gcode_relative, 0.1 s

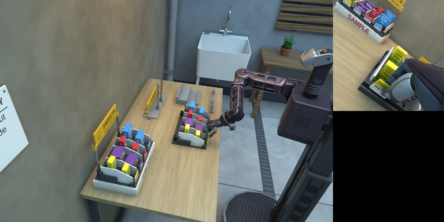R 449 100 68, 12 14 -98, 96 24 15, 0, tips 13 32 104, 14 45 105, 5 37 57, -8 34 52, -17 32 48. Base. Camera 228 1135 965, 35 -73 -58, -89 -45 4

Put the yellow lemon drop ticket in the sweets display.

G91 G1 X2.4 Y0.2 Z-3.7 A0.8 B0.6 C0.0 S0.0
